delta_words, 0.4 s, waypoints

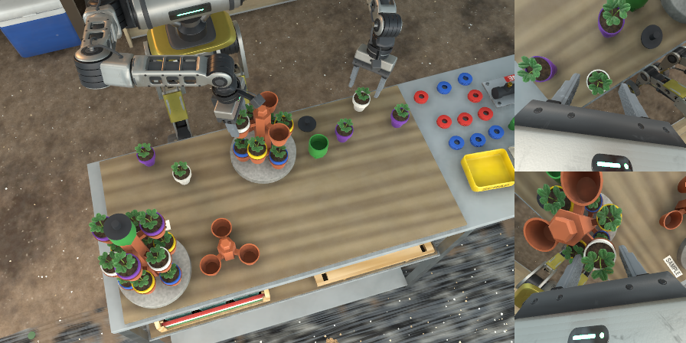R -80 1095 682, 14 99 -3, -25 1 -97, 66. L 289 1213 866, -17 94 -31, -87 0 49, 72. Base. Camera 1325, -2 90 44, 100 3 0

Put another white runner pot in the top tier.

R up 5 tipaway 0 open 1 B500500500
